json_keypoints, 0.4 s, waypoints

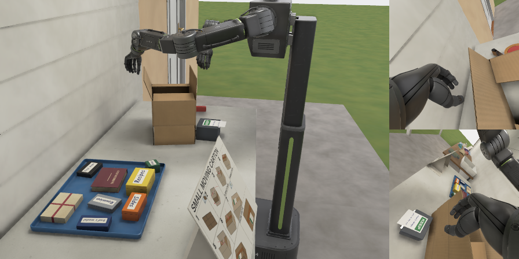R 332 15 354, 0 0 -100, 8 100 0, 24, tips 13 21 105, 17 57 105, 3 58 106, -11 58 102, -23 59 92. L 655 143 333, 0 0 -100, -78 62 0, 24, tips 13 -21 105, 18 -58 105, 3 -57 106, -10 -58 102, -23 -60 92. Base. Camera -70 1667 746, 25 -88 -40, -96 -27 1
{"right": {"points": [332.6, 14.6, 474.1, 330.6, -6.9, 354.0, 334.0, 37.3, 354.2], "thumb": [12.7, 20.6, 104.8], "index": [17.3, 57.4, 105.2], "middle": [3.2, 57.7, 105.7], "ring": [-10.7, 57.9, 102.2], "little": [-23.3, 59.5, 91.8]}, "left": {"points": [655.1, 143.0, 453.0, 637.9, 156.7, 333.0, 672.6, 129.2, 333.0], "thumb": [12.8, -20.8, 104.7], "index": [17.8, -58.0, 105.2], "middle": [3.3, -57.5, 105.6], "ring": [-10.3, -58.4, 101.7], "little": [-22.9, -59.9, 92.1]}, "base": [0.0, 0.0, 0.000]}

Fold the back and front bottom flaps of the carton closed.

{"right": {"points": [342.7, 18.6, 430.9, 340.8, -3.1, 310.8, 344.3, 41.4, 311.0], "thumb": [12.6, 20.3, 104.8], "ring": [-10.6, 58.1, 102.2], "little": [-23.2, 59.4, 91.8]}, "left": {"points": [634.6, 135.0, 417.0, 618.0, 148.4, 296.9, 652.4, 120.7, 297.1], "thumb": [12.7, -20.2, 104.7], "index": [17.9, -57.9, 105.2], "middle": [3.3, -58.0, 105.1], "ring": [-10.3, -58.9, 101.7], "little": [-22.8, -60.5, 92.1]}, "base": [-0.1, 0.1, 0.000]}
